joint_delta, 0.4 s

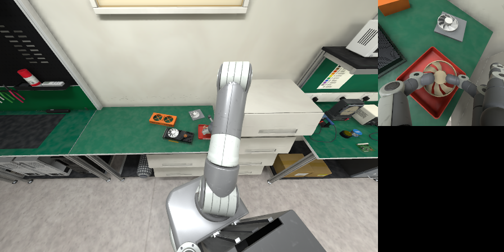R joints 31 43 -11 125 110 43 -90, 543 -272 881, 63 2 -78, 20 -97 14, 23, tips 0 -26 158, 30 116 165, 0 20 160, -30 109 168. Torso joints 829. Camera 10 127 1693, 58 -25 -77, -39 -92 0

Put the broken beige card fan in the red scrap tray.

R499547501485535526453485t500502499i500500500m500497498r500500500
